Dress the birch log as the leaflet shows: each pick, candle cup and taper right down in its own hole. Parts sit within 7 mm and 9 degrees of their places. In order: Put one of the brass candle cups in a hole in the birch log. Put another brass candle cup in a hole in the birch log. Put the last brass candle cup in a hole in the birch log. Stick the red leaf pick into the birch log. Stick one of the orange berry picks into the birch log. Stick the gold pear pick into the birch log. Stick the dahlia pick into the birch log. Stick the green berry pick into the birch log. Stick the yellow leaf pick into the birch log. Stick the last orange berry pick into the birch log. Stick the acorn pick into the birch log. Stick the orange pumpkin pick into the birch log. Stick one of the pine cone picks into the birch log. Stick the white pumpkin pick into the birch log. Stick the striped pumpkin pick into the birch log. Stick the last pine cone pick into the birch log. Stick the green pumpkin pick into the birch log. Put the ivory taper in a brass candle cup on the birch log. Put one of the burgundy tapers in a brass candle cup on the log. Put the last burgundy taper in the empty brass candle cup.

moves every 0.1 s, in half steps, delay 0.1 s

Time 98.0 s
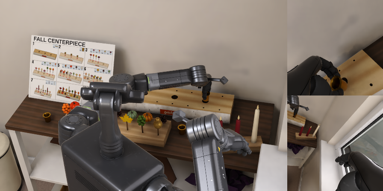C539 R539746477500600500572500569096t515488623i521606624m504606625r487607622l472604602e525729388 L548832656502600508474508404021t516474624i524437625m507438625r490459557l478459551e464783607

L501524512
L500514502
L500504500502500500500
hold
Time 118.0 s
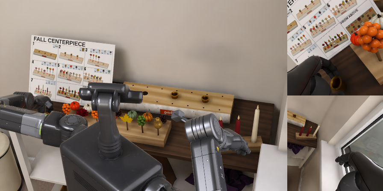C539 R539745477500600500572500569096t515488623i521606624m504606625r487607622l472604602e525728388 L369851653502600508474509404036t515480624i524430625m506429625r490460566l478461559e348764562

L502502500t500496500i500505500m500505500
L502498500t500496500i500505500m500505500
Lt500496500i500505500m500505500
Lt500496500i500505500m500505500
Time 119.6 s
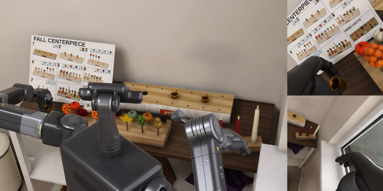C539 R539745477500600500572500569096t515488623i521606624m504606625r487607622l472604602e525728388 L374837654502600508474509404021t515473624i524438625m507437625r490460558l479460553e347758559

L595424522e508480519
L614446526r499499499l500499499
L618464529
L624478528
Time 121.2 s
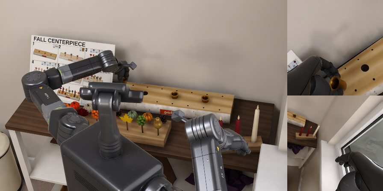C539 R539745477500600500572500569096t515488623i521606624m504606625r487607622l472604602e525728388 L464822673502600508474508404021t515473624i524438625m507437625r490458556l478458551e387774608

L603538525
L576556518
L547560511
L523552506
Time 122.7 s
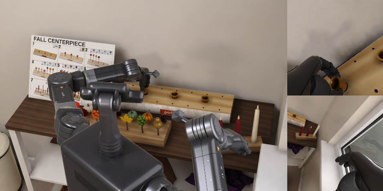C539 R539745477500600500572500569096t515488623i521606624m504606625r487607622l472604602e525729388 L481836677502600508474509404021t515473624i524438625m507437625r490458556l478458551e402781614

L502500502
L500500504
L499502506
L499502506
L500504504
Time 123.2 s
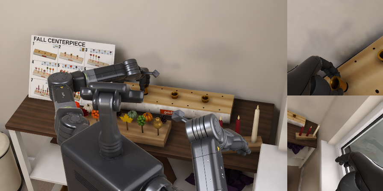C539 R539745477500600500572500569096t515488623i521606624m504606625r487607622l472604602e525729388 L480837678502600508474509404021t515473624i524438625m507437625r490458556l478458551e403782614

L502506502
L502508500
L502508500
L502510500
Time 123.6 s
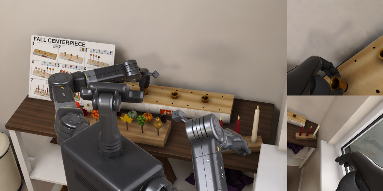C539 R539745477500600500572500569096t515488623i521606624m504606625r487607622l472604602e525729388 L480838678502600508474509404021t515473624i524438625m507437625r490458556l478458551e403782614

L500510500
L500512500
L500510500
L502512500m499508497
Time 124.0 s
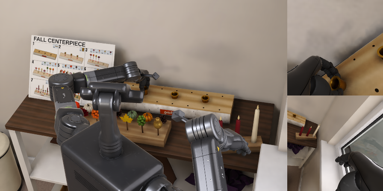C539 R539745477500600500572500569096t515488623i521606624m504606625r487607622l472604602e525729388 L480841678502600508474509404021t515473624i524438625m507437625r490458556l478458551e403783614

L502512500
L502510500i500506499
hold
hold
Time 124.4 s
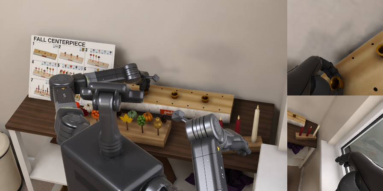C539 R539745477500600500572500569096t515488623i521606624m504606625r487607622l472604602e525729388 L480842678502600508474509404021t515473624i525438626m506437625r490458556l478458551e403784614

hold
Lt500491498i499504499m500505498
Lt500498500i500501500m500501500
Lt500501500i500499500m500499500
Lt500502500i500499500m500499500
L502502500t500503500i500498500m500499500
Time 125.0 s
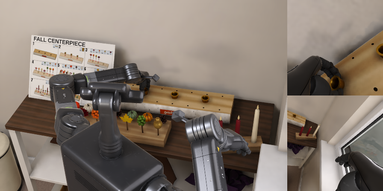C539 R539745477500600500572500569096t515488623i521606624m504606625r487607622l472604602e525729388 L480842678502600508474509404023t515474624i525436626m506434626r490458556l478458551e403784614

Lt500504500i500498499m500498499
Lt500509500i500490499m500492499r500501502l500501501
Lt500515500i499487499m500486499r500503503l500502504
Lt500517500i499489500m500490500r500502506l500501503
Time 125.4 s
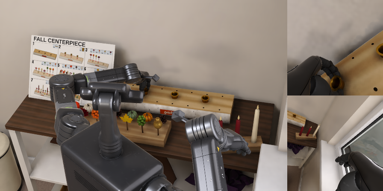C539 R539745477500600500572500569096t515488623i521606624m504606625r487607622l472604602e525729388 L480842678502600508474509404037t515479624i525427625m506427625r490459558l478459553e403784614

Lt500515500r500501504l501501505
Lt500511500r500500503l501501504
Lr500500502l501501504
Lt499505501r500500502l500500502
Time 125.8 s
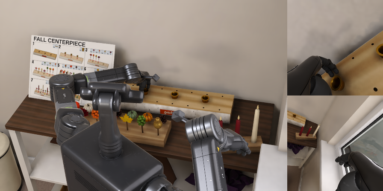C539 R539745477500600500572500569096t515488623i521606624m504606625r487607622l472604602e525729388 L480842678502600508474509404054t515491624i524422625m506422625r490460564l478461559e403784614

Lt499503501r500500502l500500502
Lt499502501r500500502
Lt499501500r500500502
L500502500t499501500
L500492500t499500500
L498478496500500502500t499499500
L490462483t500498500
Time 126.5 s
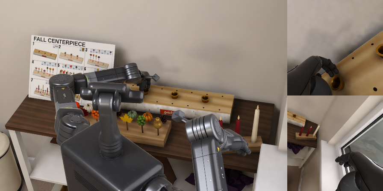C539 R539746477500600500572500569096t515488623i521606624m504606625r487607622l472604602e525729388 L480842678502600508474508404054t514490624i524422625m506422625r490460566l478461560e403783614

L478454464500500504500t501495500
L463454440503500508500t501495500e446470484
L453458423503500510500e437466479
L448462413503500510500t500498500
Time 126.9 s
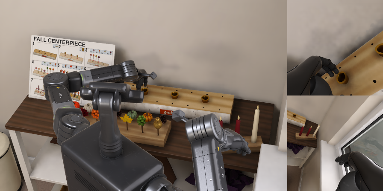C539 R539745477500600500572500569096t515488623i521606624m504606625r487607622l472604602e525728388 L473832668498599510473509404049t515485624i524422625m506422625r490460566l478461560e394778611

L446466411501500510500
L446464409501500510500
L444464410501500512500
L444464410501500512500
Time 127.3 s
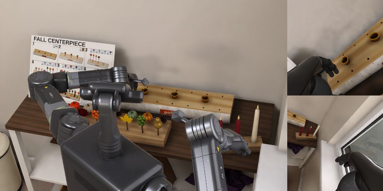C539 R539745477500600500572500569096t515488623i521606624m504606625r487607622l472604602e525729388 L463826653493599512473510404048t515485624i524422625m506422625r490460566l478461560e382773605

L446466411499500512500
L448470411499500510500
L451478417501500510500
L456496428501500510500
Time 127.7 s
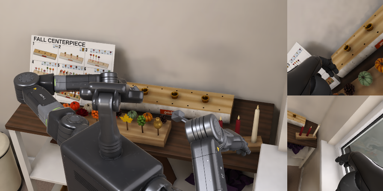C539 R539745477500600500572500569096t515488623i521606624m504606625r487607622l472604602e525728388 L451820634486598514472509404048t515485624i524422625m506422625r490460566l478461560e372769598

L468510445
L482522468498500504500
L492522487
L500514496498500502500
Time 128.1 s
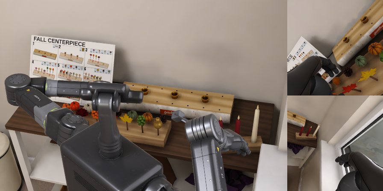C539 R539745477500600500572500569096t515488623i521606624m504606625r487607622l472604602e525728388 L446823627483597514472509404048t515485624i524422625m506422625r490460566l478461560e368768595

hold
L502500500
hold
hold
hold
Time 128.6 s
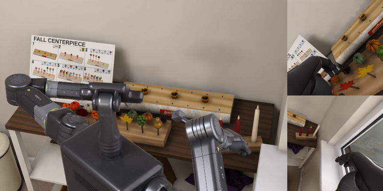C539 R539745477500600500572500569096t515488623i521606624m504606625r487607622l472604602e525728388 L446823626482597514472508404048t515485624i524422625m506422625r490460566l478461560e369768595

L502500502
L504500504
hold
hold
hold
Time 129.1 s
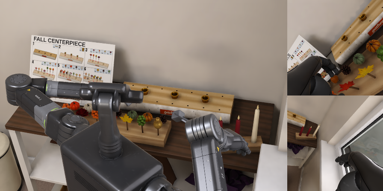C539 R539745477500600500572500569096t515488623i521606624m504606625r487607622l472604602e525728388 L446824627482597514472508404048t515485624i524422625m506422625r490460566l478461560e369768595

L500506500t500496500i499504500m500503500
L500512500502500500500t500495500i499505500m500504500
L500516500m500504500
L502516500t500496500i500504500m500504500
L502514500t500496500i500504500m500504500
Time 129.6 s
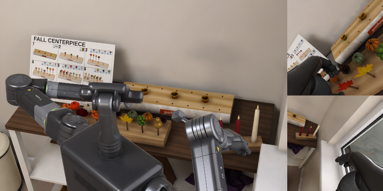C539 R539745477500600500572500569096t515488623i521606624m504606625r487607622l472604602e525728388 L445826627482597515472509405038t515480624i523427625m506426625r490460566l478461560e369768595

L502514500t500496500i500504500m500504500
L502512500t500496500i500504500m500504500
L502512500t500496500i500504500m500504500
L502512500t500496500i500504500m500504500
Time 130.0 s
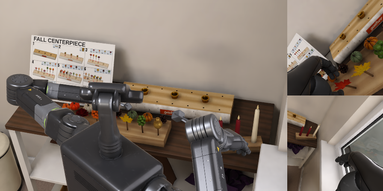C539 R539745477500600500572500569096t515488623i521606624m504606625r487607622l472604602e525728388 L446829626482597515472509405029t515475624i523432625m506431625r490460566l478461560e369768596

L500510502t500495500i500504500m500504500
L502508502t500495500i500504500m500504500
L502506500t500495500i500504500m500504500
L502506500t500496500i500504500m500504500
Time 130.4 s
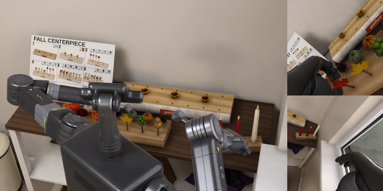C539 R539745477500600500572500569096t515488623i521606624m504606625r487607622l472604602e525728388 L445831627482597515472509404019t515470625i523437625m506436625r490460566l478461560e370769596

L502504500t500495500i500504500m500504500
Lt500495500i500504500m500504500
Lt499495500i500504500m500504500
Lt499495500i500505500m500504500
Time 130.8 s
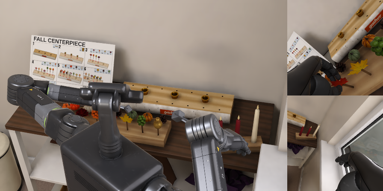C539 R539745477500600500572500569096t515488623i521606624m504606625r487607622l472604602e525728388 L445832626482597515472509405008t516464625i523442625m506441625r490460566l478461560e370769596

Lt500495500i500505500m500504500
Lt500495500i500505500m500505500
Lt500496499i500501500m500501500
Lt501492497i499503499m500502499r500499499l500500498
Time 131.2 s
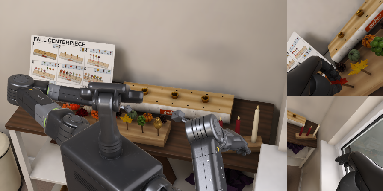C539 R539745477500600500572500569096t515488623i521606624m504606625r487607622l472604602e525728388 L445831626482597515472509405002t515462626i524445626m506444626r490460566l478461560e370769596

L502498502t502487495i499505497m500504497r500500497l501500497
L502490502m500505497
L502476500t501487495i499507497m500506497r500500497l501499497
L502458500t501488496r500500497
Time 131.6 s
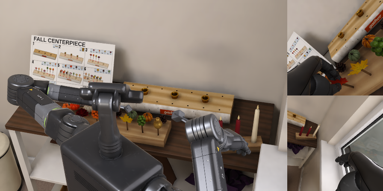C539 R539745477500600500572500569096t515488623i521606624m504606625r487607622l472604602e525728388 L445830627482597515472509405001t515460624i524445625m506444625r490460563l479461557e369768596

L502440502l501500498
L503422510r500500497l500500498
L509410523
L517416548500498500500r500499497l500500498
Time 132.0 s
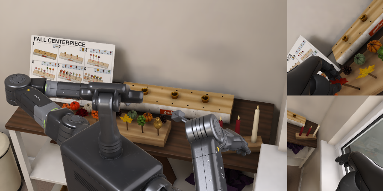C539 R539745477500600500572500569096t515488623i521606624m504606625r487607622l472604602e525728388 L446818627482597515472509405001t515460625i524445625m507444625r490460560l479460554e368767595

L524436574
L531464595r500499498l500499498
L534486605
L534502607
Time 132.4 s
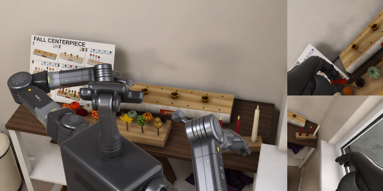C539 R539745477500600500572500569096t515488623i521606624m504606625r487607622l472604602e525728388 L450807642482597514473509404001t515460625i524445625m507444625r490459557l479460552e375770601

L532512605r499499499l500499499e546508535
L532516607504498500500e548506533
L534516609e552508532
L534518607t502487496r500498499e560518534
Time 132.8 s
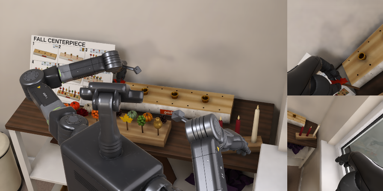C539 R539745477500600500572500569096t515488623i521606624m504606625r487607622l472604602e525729388 L457810664482597514473509404001t515460625i524445625m507444625r490458556l478458551e385771607

L534516605e562516531
L531518601
L531516597
L527518580504500500500
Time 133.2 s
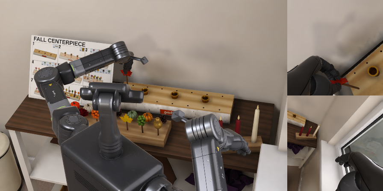C539 R539745477500600500572500569096t515488623i521606624m504606625r487607622l472604602e525729388 L464813684482597514473509404000t515460625i524445625m507444625r490457556l478458551e398774613

L521518562
L512518539
L507516523
L503510510
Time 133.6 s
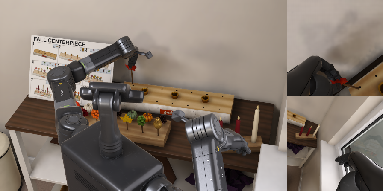C539 R539745477500600500572500569096t515488623i521606624m504606625r487607622l472604602e525729388 L467816692482597515474510404000t515460625i524445625m507444625r490457556l478458551e405776615

hold
hold
hold
hold
hold
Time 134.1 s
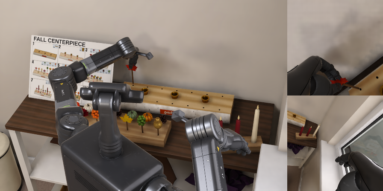C539 R539745477500600500572500569096t515488623i521606624m504606625r487607622l472604602e525729388 L467817693482597516474511404000t515460625i524445625m507444625r490457556l478458551e405776615

L502498498
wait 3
L502500500
L500502500
L500504500
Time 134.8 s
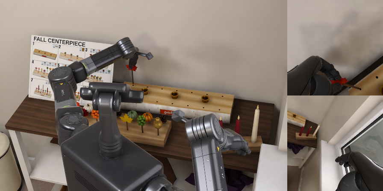C539 R539745477500600500572500569096t515488623i521606624m504606625r487607622l472604602e525729388 L467817693482597516474511404000t515460625i524445625m507444625r490457556l478458551e405776615

L500506502
L502508502
L502510500
L502510500500498500500
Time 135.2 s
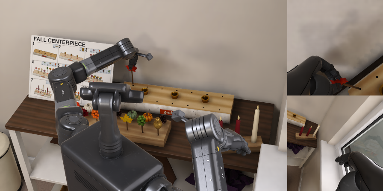C539 R539745477500600500572500569096t515488623i521606624m504606625r487607622l472604602e525729388 L466819693482597516474511404000t515460625i524445625m507444625r490457556l478458551e405777615

L502510500
L502510500500496500500
L502512500500494500500
L504512500500492500500
